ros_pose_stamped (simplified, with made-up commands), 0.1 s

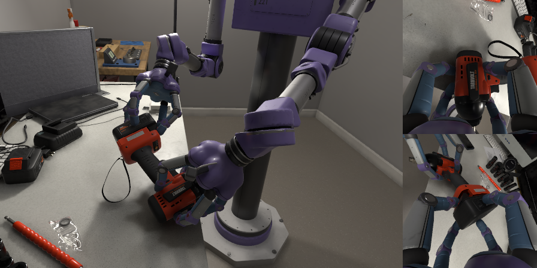R 630 -227 136, 73 13 -67, 4 -99 -15, 64, tips 0 -46 177, 53 -1 178, -1 37 176, -38 -1 179. L 747 -62 51, 9 -62 -78, 39 -69 60, 71, tips 0 51 178, 46 -9 176, 19 -40 171, -49 -3 177. Camera 1173 144 466, -83 -31 -46, -39 92 7
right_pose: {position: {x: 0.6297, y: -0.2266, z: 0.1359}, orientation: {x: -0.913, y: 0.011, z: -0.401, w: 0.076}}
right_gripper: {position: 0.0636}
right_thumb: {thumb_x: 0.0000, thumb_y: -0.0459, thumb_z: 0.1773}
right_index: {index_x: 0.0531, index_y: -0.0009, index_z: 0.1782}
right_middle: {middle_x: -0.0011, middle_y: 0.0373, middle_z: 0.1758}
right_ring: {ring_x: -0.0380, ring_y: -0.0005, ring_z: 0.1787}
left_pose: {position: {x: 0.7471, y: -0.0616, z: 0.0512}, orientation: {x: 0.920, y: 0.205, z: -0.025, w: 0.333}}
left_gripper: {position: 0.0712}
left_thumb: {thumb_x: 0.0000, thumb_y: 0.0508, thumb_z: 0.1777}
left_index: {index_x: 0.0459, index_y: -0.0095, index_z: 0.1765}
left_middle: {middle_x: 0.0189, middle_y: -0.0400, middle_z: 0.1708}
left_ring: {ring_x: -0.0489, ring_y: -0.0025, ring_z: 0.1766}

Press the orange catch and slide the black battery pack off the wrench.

right_pose: {position: {x: 0.6259, y: -0.2243, z: 0.1387}, orientation: {x: -0.913, y: 0.003, z: -0.397, w: 0.093}}
right_gripper: {position: 0.0484}
right_thumb: {thumb_x: -0.0010, thumb_y: -0.0142, thumb_z: 0.1626}
right_index: {index_x: 0.0103, index_y: -0.0028, index_z: 0.1575}
right_middle: {middle_x: 0.0009, middle_y: 0.0073, middle_z: 0.1638}
right_ring: {ring_x: 0.0069, ring_y: -0.0065, ring_z: 0.1478}
left_pose: {position: {x: 0.7507, y: -0.0608, z: 0.0553}, orientation: {x: 0.909, y: 0.228, z: -0.030, w: 0.347}}
left_gripper: {position: 0.0563}
left_thumb: {thumb_x: 0.0000, thumb_y: 0.0231, thumb_z: 0.1660}
left_index: {index_x: 0.0089, index_y: -0.0009, index_z: 0.1580}
left_middle: {middle_x: -0.0014, middle_y: -0.0111, middle_z: 0.1600}
left_ring: {ring_x: -0.0126, ring_y: 0.0024, ring_z: 0.1598}
